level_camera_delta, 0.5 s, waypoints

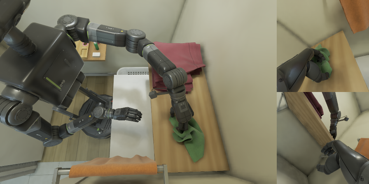R 13 765 162, 86 45 -24, 48 -87 11, 45, tips 15 17 124, 21 77 125, 4 77 125, -13 77 122, -28 79 110. L 191 605 107, 7 98 -17, -37 19 91, 45, tips 14 -17 124, 24 -77 125, 6 -77 126, -10 -40 66, -21 -39 60. Base. Camera 987, 2 92 39, 100 -3 0

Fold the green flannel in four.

R500500500500500500501t500500500i500500500m500500500r500500500l500500500 L501506499500500500470t502482497i499510499m500512497r500500495l501499496 B500500500
